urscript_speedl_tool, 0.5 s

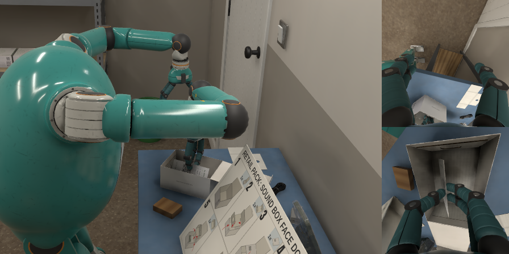R 31 760 1225, -9 97 -21, 38 23 90, 0, tips 0 -8 144, 12 8 147, -12 9 146. L -14 713 1580, 0 100 0, 94 0 34, 118, tips 0 68 146, 12 -67 147, -12 -67 147. Base. Camera 834, 2 46 89, 100 -4 0

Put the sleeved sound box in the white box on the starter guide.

speedl(in_tool([0.000, 0.000, -0.001, 0.00, 0.00, 0.00]), a=5) # right
rq_move(225) # right
set_thumb([0.000, -0.019, 0.002]) # right
set_index([0.000, 0.020, 0.000]) # right
set_middle([0.000, 0.018, 0.002]) # right
speedl(in_tool([0.000, 0.000, 0.000, 0.00, 0.00, 0.00]), a=5) # left
rq_move(16) # left
set_thumb([0.000, 0.000, 0.000]) # left
set_index([0.000, 0.000, 0.000]) # left
set_middle([0.000, 0.000, 0.000]) # left
set_base([0.000, 0.000, 0.000])
